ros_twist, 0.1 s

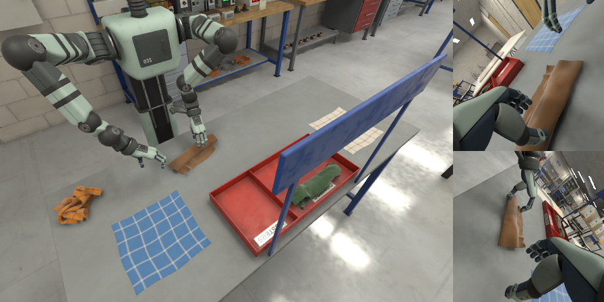R 431 -210 88, 0 -1 -100, 42 91 -1, 66, tips 13 0 104, 18 78 105, 3 78 105, -11 79 103. L 386 13 53, -1 -6 -100, -99 14 0, 50, tips 13 -8 105, 18 -71 106, 3 -71 105, -11 -71 102. Base. Camera 1086 -309 770, -57 40 -72, 58 82 -1

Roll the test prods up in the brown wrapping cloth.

right_twist: {linear: {x: 0.009, y: 0.049, z: -0.010}, angular: {x: 0.00, y: 0.00, z: 0.43}}
right_gripper: {position: 0.066}
right_thumb: {thumb_x: 0.000, thumb_y: 0.000, thumb_z: 0.000}
right_index: {index_x: 0.000, index_y: 0.000, index_z: 0.000}
right_middle: {middle_x: 0.000, middle_y: 0.000, middle_z: 0.000}
right_ring: {ring_x: 0.000, ring_y: 0.000, ring_z: 0.000}
left_twist: {linear: {x: 0.007, y: 0.050, z: 0.032}, angular: {x: 0.05, y: -0.06, z: -0.64}}
left_gripper: {position: 0.050}
left_thumb: {thumb_x: 0.000, thumb_y: 0.000, thumb_z: 0.000}
left_index: {index_x: 0.000, index_y: 0.000, index_z: 0.000}
left_middle: {middle_x: 0.000, middle_y: 0.000, middle_z: 0.000}
left_ring: {ring_x: 0.000, ring_y: 0.000, ring_z: 0.000}
cmd_vel: {linear: {x: 0.000, y: 0.000}, angular: {z: 0.00}}
